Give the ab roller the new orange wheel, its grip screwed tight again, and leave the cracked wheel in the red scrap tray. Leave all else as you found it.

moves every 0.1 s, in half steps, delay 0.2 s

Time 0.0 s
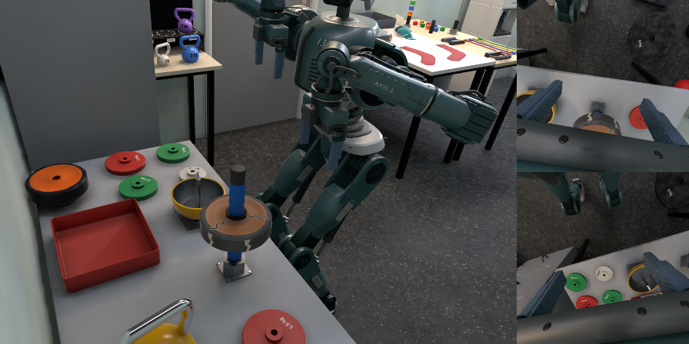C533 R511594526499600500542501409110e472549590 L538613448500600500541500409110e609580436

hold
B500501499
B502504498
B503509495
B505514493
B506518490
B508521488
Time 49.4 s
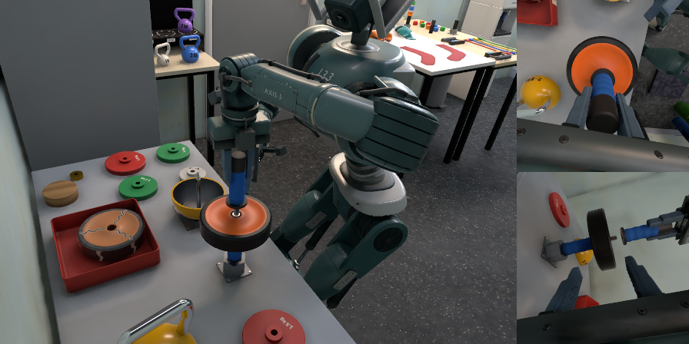C533 R499641457490499400500400501062e515647586 L494613422500600500593500536032e546556367

L500508497
L498516496
L498520499
L500522500
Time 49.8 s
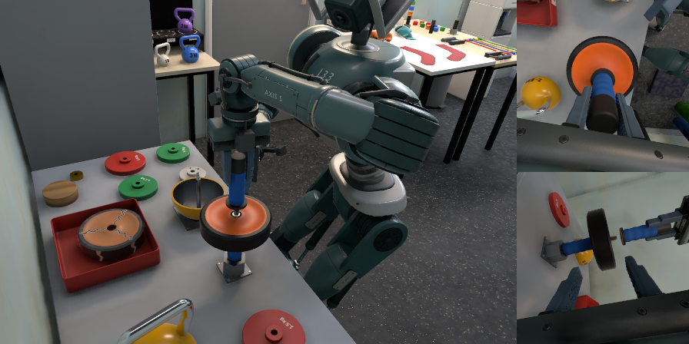C533 R499641457490499400500400501062e515647586 L494614421500600500594500535032e546556367

L500522500
L500518500500504500500
L500510500500532500500
L500504500502564501500
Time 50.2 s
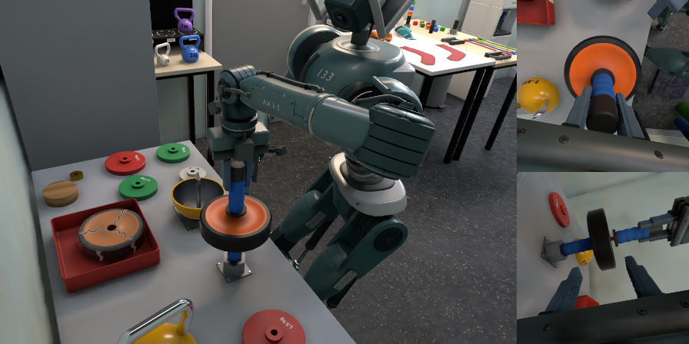C533 R499641457490499400500400501062e515647586 L494618421501600500594499535032e545558366

L500504500502588501500e500510497
L498504499500604500500
L497504500500610500500
L498504499503612500500e497514497
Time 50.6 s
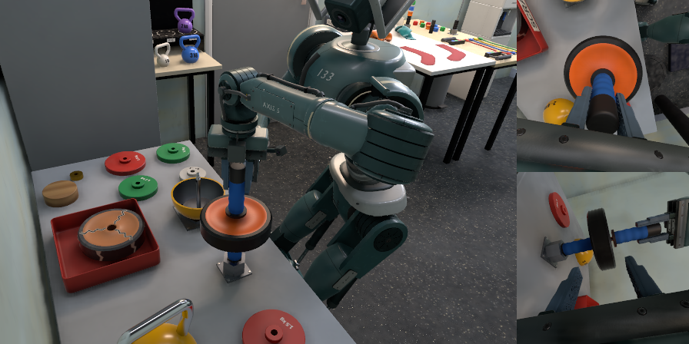C533 R499641457491499400500400501062e515647586 L494619421500600500599500485032e545560366

L500504500503612500500
L500504500502612501500
L500504500502612501500e498508499
L500504500500612500500
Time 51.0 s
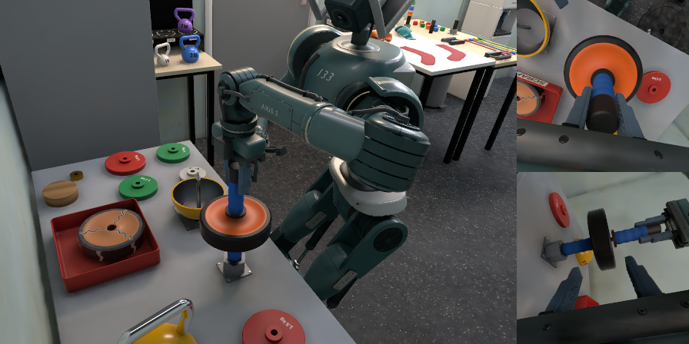C533 R499641457490499400500400501062e515647586 L494619421500600500555500417032e544562365

L499504502500612500500
L498504499501610498500
L498504499503610500500e501508498
L500504500503612500500
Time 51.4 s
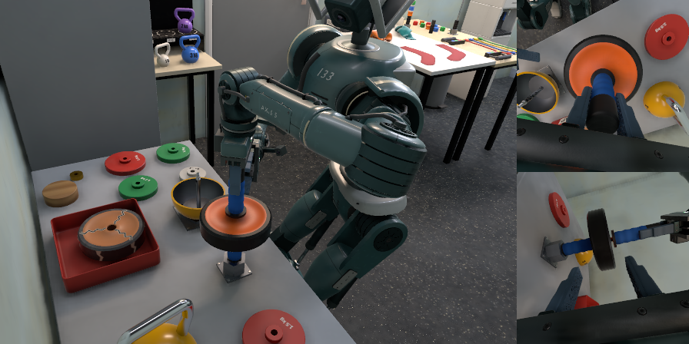C533 R499641457490499400500400501062e515646586 L494619421500600500476500403032e543564364

L500504500500612500500
L500504500500612500500
L500504500503612500500e501504498
L500504500503612500500
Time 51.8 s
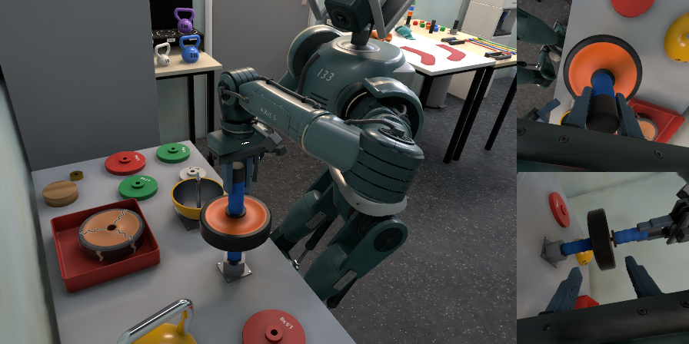C533 R499641457490499400500400501062e515647586 L494619421500600500412500452032e543566364

L499504502500612500500
L499504502500612500500
L500504500503612500500
L500504500503612500500e501506498
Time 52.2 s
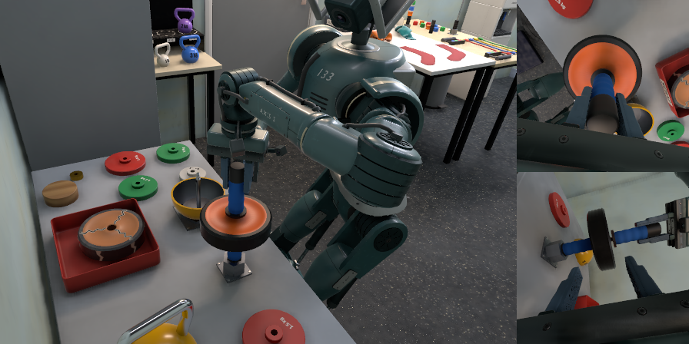C533 R499641457490499400500400501062e515646586 L494619421500600500406500533032e542568364

L500504500502612501500
L500504500500612500500
L500504500501612498500e498508499
L500504500501608498500
